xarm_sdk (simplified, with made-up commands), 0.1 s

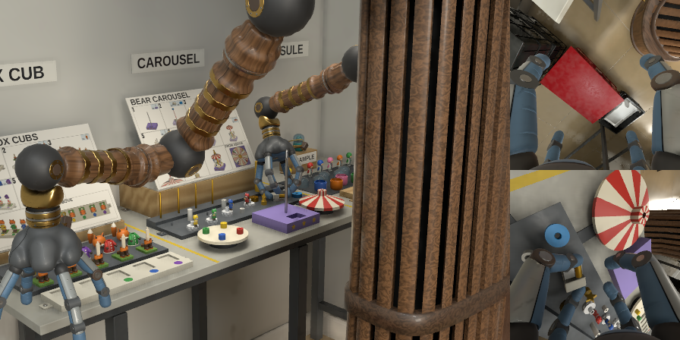R 693 -338 852, -48 18 -86, -32 88 36, 58, tips 0 -42 179, 36 0 176, 0 36 176, -43 3 179. L 249 653 900, 0 0 -100, 0 -100 0, 195, tips 0 110 179, 110 0 179, 0 -110 179, -110 0 179. Base. Camera -886 1140 1487, 73 -63 -25, -65 -76 0
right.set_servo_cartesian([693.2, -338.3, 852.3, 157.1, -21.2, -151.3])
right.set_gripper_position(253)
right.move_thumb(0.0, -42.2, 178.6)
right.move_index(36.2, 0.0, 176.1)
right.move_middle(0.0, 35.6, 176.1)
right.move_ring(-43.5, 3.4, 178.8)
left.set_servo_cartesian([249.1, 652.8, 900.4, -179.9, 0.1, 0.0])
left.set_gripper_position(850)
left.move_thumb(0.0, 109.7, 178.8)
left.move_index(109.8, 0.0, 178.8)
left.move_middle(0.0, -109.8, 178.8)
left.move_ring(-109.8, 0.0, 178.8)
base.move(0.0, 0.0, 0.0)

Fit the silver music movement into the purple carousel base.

right.set_servo_cartesian([691.5, -337.7, 869.6, 157.1, -21.3, -151.8])
right.set_gripper_position(190)
right.move_thumb(0.0, -36.2, 176.8)
right.move_index(36.0, 0.0, 176.2)
right.move_middle(0.0, 35.5, 176.2)
right.move_ring(-34.5, -4.6, 175.8)
left.set_servo_cartesian([249.3, 652.8, 900.4, -179.9, 0.1, 0.0])
base.move(0.0, 0.2, 0.0)
